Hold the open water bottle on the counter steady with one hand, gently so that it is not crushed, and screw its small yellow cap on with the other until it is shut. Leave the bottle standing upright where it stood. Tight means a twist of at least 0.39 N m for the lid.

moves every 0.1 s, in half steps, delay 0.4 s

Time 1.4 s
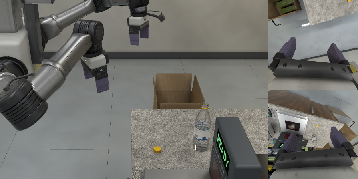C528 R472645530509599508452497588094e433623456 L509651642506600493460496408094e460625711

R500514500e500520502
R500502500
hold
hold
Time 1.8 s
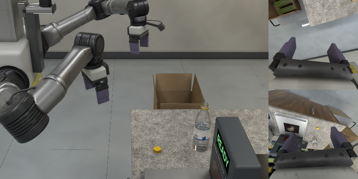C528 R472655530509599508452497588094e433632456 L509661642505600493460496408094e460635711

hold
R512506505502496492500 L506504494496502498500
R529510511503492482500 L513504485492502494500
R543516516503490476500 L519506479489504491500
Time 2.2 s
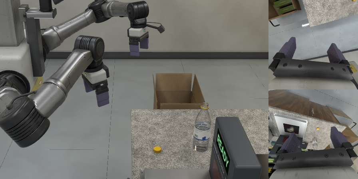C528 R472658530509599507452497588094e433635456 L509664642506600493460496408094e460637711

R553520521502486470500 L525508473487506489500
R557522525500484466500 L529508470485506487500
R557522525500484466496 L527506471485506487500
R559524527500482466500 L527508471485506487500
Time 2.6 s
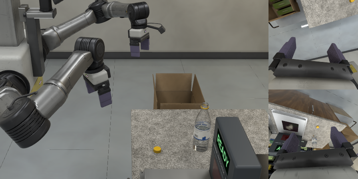C528 R474659530513599508451499587094e434636456 L509664642506599491459494409094e461638710

R559524527498482466493e518510509 L528510468485506487500
R560524529496482466500e523508513 L528508468485506487500
R562526529494482466496e527512515 L528508468485506487500
R564530531490480468500 L530506468487506487500
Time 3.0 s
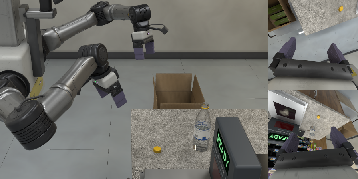C528 R488664536536592512442512580094e438638457 L516666635516597479454489412094e463641709

R564534535488480471495 L530508466487506487500
R564538537485478473500 L530508466485506485500
R564542537481476477493 L530510468487506485500
R562548537477476485500 L530508466487506487500
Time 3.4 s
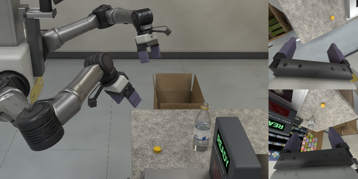C528 R501669542556581516436530571083e443641460 L522668628524592468449484416094e465645707

R558550537476476493495e548506544 L530508464487506487500
R548552534474476501500e544498546 L532510466487506485500
R540552530474476507497e540498546 L532510464487508485500
R529552527475476513500 L532512464489506485500
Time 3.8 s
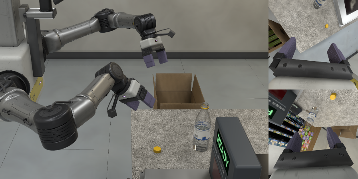C528 R515678550568571518433550555071e452645466 L529670620531585458443482420094e468649705

R523548521477478517500 L532512462489506483500
R515548517479480521500 L534510462489506483500
R509546516479480523497 L534512462489506485500
R505546512481480525500 L536514460491508484500
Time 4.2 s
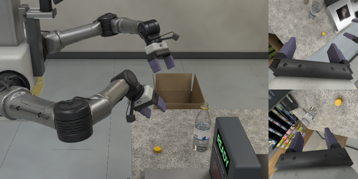C528 R525688556566573517427558535063e462645476 L535671614537578450438481424094e471654701

R503546510483480527500e513506515 L536514458491508482500e514518469
R500544508483478527500e522510533 L536514458491506482500
R498544508483480527500e522510535 L536518458493506482500
R494548506485480527500e520514533 L536520458495506482500
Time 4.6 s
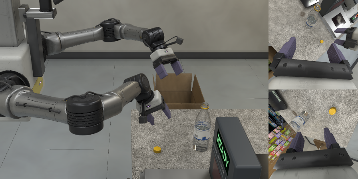C528 R530700562550586512413549509060e469646485 L543674604544568441431483430094e474659695

R490548503487480529500 L534520458495506484500
R490548501489478529500 L532522460497508486500
R490546501491478526500 L532522460499508486500
R492542500493482522500 L526522467501506488500
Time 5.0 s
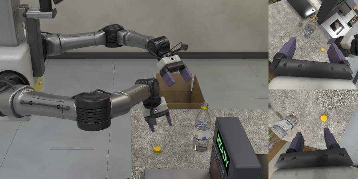C528 R530710563530595507405530489060e474648492 L551678595548558434425488435094e478663688

R492532500495486516500 L517516477501504490500
R496518500 L509510489
R500506500500498502500
hold
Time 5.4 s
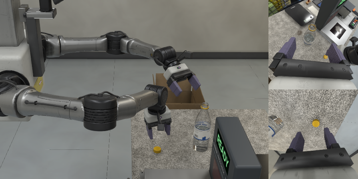C528 R528720564508600502405508471060e478654499 L559682586550551430421496439094e481668678

hold
R500510502500500500497 L502522500498500498500
R502520504 L504546498496500496500
R502530504 L510572493492500492500
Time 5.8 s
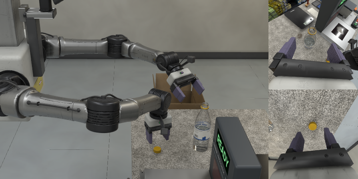C528 R527725564500600500406500465060e479657501 L561685582551549430419500441094e482670674

R500534504500500500491 L513586487487500491497
R500534502 L517590481485500491500
R500530502 L523584473483500489500
R500526502 L528574468483500487500
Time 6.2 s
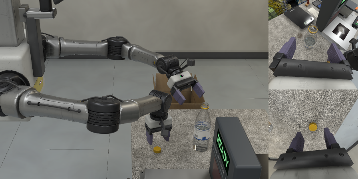C528 R527727564500600500406500465057e480658502 L562690582552548429419500441094e482674674

R500522500 L528562464485498489497
R500520500 L528550466492498492500
R500516502 L526538467496500496497
R500510502 L521524473
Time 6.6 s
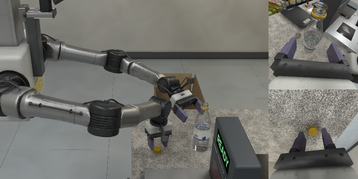C528 R527734565500600500406500465048e480662503 L566708578555536424419500441091e480689668

R500506500 L513514481500500500497
hold
L502502500500498500497
hold
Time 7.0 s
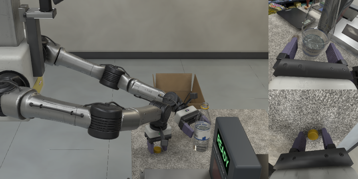C528 R527739565500600500406500465048e481665504 L572720571557527422419500441085e477701651

hold
R500500500500500500460 L500500498
R500500500500500500460
R500500500500500500460
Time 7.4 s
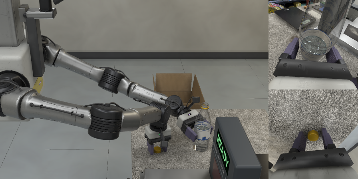C528 R527740565500600500406500465048e481665504 L573722569557526422420500441079e476701645

R500500500500500500460 L500500500500500500497
R500500500500500500465 L500500500500500500497
hold
R500496500
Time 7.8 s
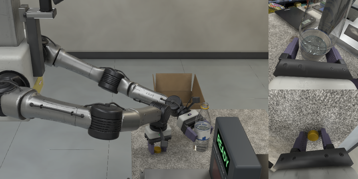C528 R527740565500600500406500465039e481665504 L573722568557526423420500440079e476701645

R500474500
R500446500
R502418500
R504400500e496438496 L500500500500500500497
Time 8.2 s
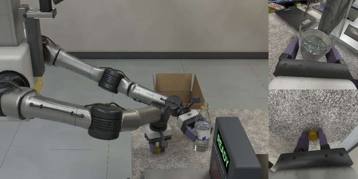C528 R527740565500600500406500465031e481665504 L573722568558526423420500440079e476701645

R506392500e494438496 L500500500
R510390499e494446500 L500500500500500500497
R514392501 L500500500
R516394503500496500500 L500500500500500500497
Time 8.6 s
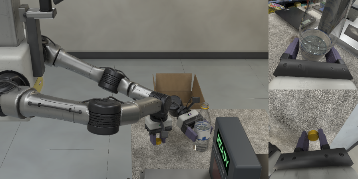C528 R527726565500600500406500465031e480659502 L573722568557526423420500440074e476701645

R518410503498484500500
R522426501498470500500 L500500500500500500497
R524440501500462500500
R526450503500462500500 L500500500500500500497
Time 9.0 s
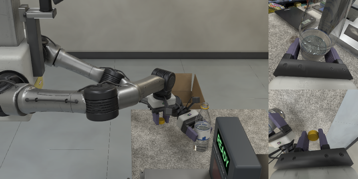C528 R530702565500600500407500465031e478647502 L573722568557526423420500440068e476701645

R526460503500462500500
R528466503500462500500 L500500500500500500497
R530474502500464500500
R532480502500462500500 L500498500
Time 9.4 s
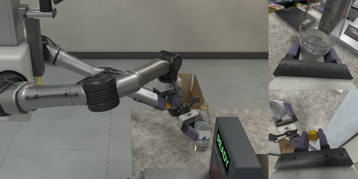C528 R535686566500600500417500444031e478640506 L573722568558526423420500440064e476701645

R532488502500462498500 L494492498500502500497
R532492502500462498500 L484484497500504500500
R532496502500462500500 L472484495500508500500
R532500504500462500500 L460490494500510500500
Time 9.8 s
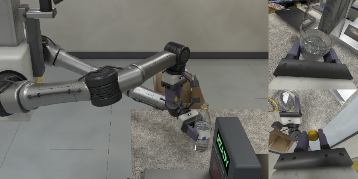C528 R541679566499600500436500423031e480639512 L573722568558526423420500440063e476701645

R528504503500462498500 L451496491500510500500
R526506501498462498500 L449500489500510500500
R524508501498464500500 L457504490500508500500
R522508503500464500500 L468508494500508500500
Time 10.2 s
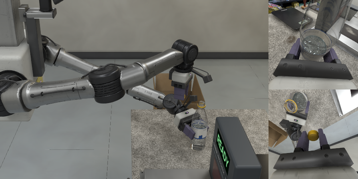C528 R548677567499600501462500408031e482640519 L569720568554527420417500444063e477701649

R516508501500470500500 L480510497
R510508501500478500500 L490508497
R506504500500488500500
R502500500 L502500500
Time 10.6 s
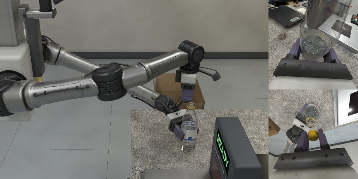C528 R554679567500600500489500401031e483642526 L559720565549527417414500449063e476702658

hold
R500500500500500498500
hold
hold
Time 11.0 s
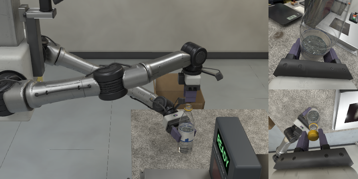C528 R556680567499600500504500400031e484644530 L557722565548527416413500451063e475704659

R500510498
R500522498
R500526498
R500524500
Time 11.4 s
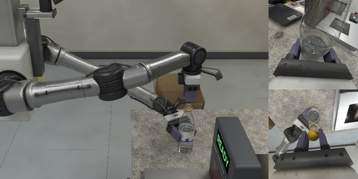C528 R556680567500600500504500400031e484643529 L557722565548527416413500451063e475704659

R502522500
R502518500
hold
R500502500
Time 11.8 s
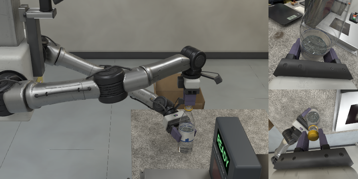C528 R555684567500600500504500400031e484645528 L557722565548527416413500451063e475704659

hold
hold
R500504500
R500506500500508500500
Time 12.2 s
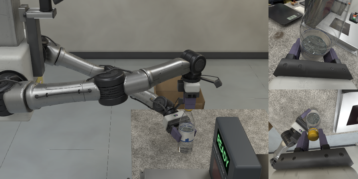C528 R556687567500600500504500400031e484647527 L557722565548527416413500451063e475704659

R500506500500544500500
R500504498500586500500
R500504498500604500500e500488502
R500504498500606500500
R500504500500608500500
R500504500498608500500
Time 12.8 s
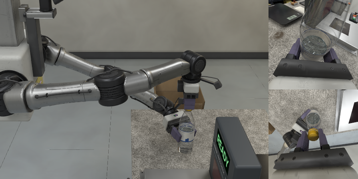C528 R556688567500600500489500401031e484647527 L557722565548527416413500451063e475704659

R500504500498606500500
R500504498500606500500
R498504498500608500500
R498504498500608500500
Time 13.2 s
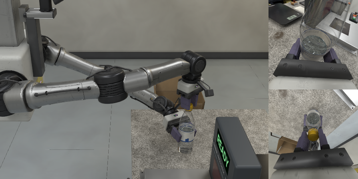C528 R556688567500600500421500439031e484646527 L557722565547527416413500451063e475704659

R498504500500606500500
R500504500498608500500
R500504500498608500500
R498504500500606500500
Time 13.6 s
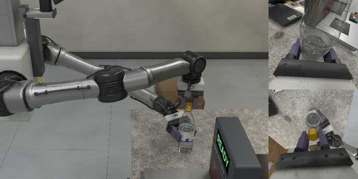C528 R555688567500600500401500515031e484645527 L557722565548527416413500451063e475704659

R498504498500606500500
R500504500500608500500
R500504500500608500500
R500504500498606502500e496490508
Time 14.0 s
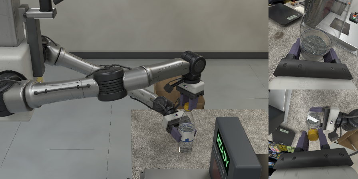C528 R555688567500600500435500576031e484644528 L557722565548527416413500451063e475704659

R500504500498606502500
R500504500500608500500
R500504500500608500500
R500504500500604500500
